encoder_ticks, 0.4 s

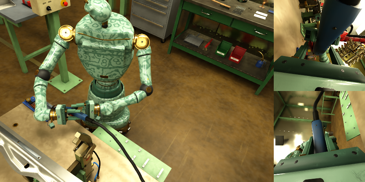R joints 56 29 -47 63 -65 90 -52, 567 -88 838, -10 99 3, 31 6 -95, 35. L joints 54 17 -72 84 2 17 -77, 538 -126 825, 34 -93 11, -34 -2 94, 66. Torso joints 206. Base. Camera 1319 173 1824, -71 5 -70, -4 99 11
2691,2378,1517,2768,1303,3072,1455,35,2662,2244,1230,3004,2073,2239,1173,66,206,0,0,2048

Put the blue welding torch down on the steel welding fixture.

2687,2376,1522,2772,1310,3074,1450,0,2654,2276,1234,3040,2073,2236,1177,73,206,0,0,2048
